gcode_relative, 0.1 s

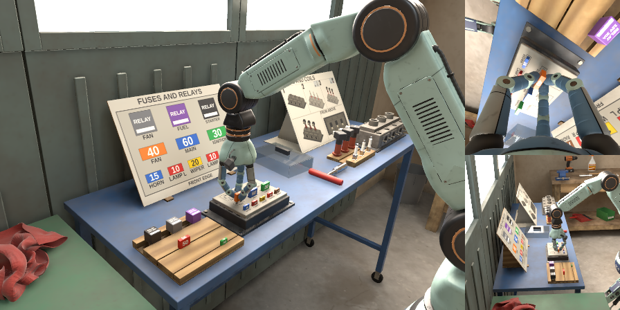R 462 -64 73, -5 1 -100, 97 -25 -5, 3, tips 0 -14 146, 5 6 144, -5 6 144. Base. Camera 107 652 507, 43 -82 -38, -88 -48 4

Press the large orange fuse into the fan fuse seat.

G91 G1 X0.0 Y0.0 Z0.0 A0.0 B0.0 C0.0 S11.1
